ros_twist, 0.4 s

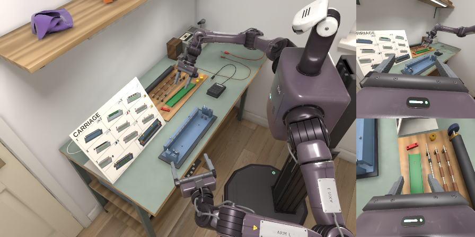R 553 -350 82, 33 54 -77, 85 -52 0, 64. L 443 275 269, 36 -93 -10, -93 -36 1, 110. Base. Camera 384 748 1032, 12 -66 -75, -99 -12 -5

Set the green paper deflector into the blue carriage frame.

right_twist: {linear: {x: 0.000, y: 0.011, z: -0.093}, angular: {x: -0.02, y: 0.01, z: 0.00}}
right_gripper: {position: 0.064}
left_twist: {linear: {x: 0.000, y: 0.000, z: 0.000}, angular: {x: 0.00, y: 0.00, z: 0.00}}
left_gripper: {position: 0.110}
cmd_vel: {linear: {x: 0.000, y: 0.000}, angular: {z: 0.000}}
